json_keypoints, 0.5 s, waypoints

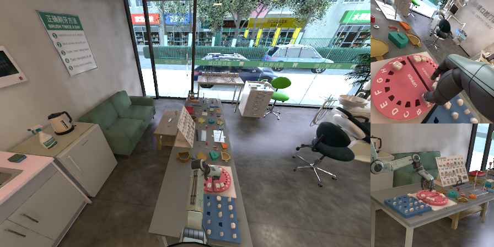R 649 -134 76, 1 0 -100, 41 -91 0, 25, tips 20 26 148, 20 87 150, 8 52 89, -13 48 79. Base. Head 5 36. Camera 117 7 939, 81 7 -59, 8 -100 0
{"arm": {"points": [648.1, -134.5, 196.1, 640.0, -113.9, 76.0, 658.6, -154.8, 76.2], "thumb": [19.7, 25.5, 148.4], "index": [20.0, 86.7, 149.9], "middle": [8.3, 52.3, 89.4], "ring": [-13.5, 48.2, 79.4]}, "base": [0.0, 0.0, 0.000], "head": [0.085, 0.626]}

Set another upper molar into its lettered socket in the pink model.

{"arm": {"points": [550.5, -51.0, 172.4, 551.6, -28.9, 52.3, 548.9, -73.5, 52.4], "thumb": [19.4, 25.2, 148.4], "index": [19.9, 86.4, 149.9], "middle": [8.2, 52.9, 88.9], "ring": [-13.5, 48.1, 78.8]}, "base": [-0.1, 0.0, 0.000]}
